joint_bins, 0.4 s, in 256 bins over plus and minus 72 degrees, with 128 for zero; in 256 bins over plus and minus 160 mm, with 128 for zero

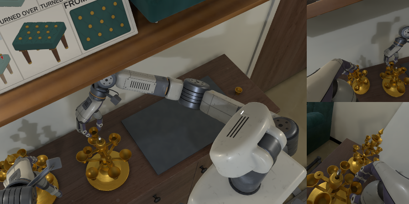R joints 71 0 -55 61 83 -81 -24, 570 122 257, -23 4 -97, 18 98 0, 23, tips 15 28 124, 24 67 125, 6 64 125, -11 42 56, -22 41 51. L joints 85 84 -34 113 105 -96 41, 400 361 521, 0 -34 -94, -100 0 0, 96, tips 15 12 123, 21 -106 124, 4 -106 125, -13 -107 122, -28 -104 102. Torso joints 748. Base. Camera -28 391 1351, 41 -39 -83, -68 -73 1

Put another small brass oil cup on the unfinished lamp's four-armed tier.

126 129 128 130 128 129 128 20 128 128 128 128 128 128 128 128 128 128 128 128 128 128 128 128 128 128 128 128 128 128 255 128 128 128 128 128 128 128 128 128 128 128 128 128 128 128 128 128 128 128
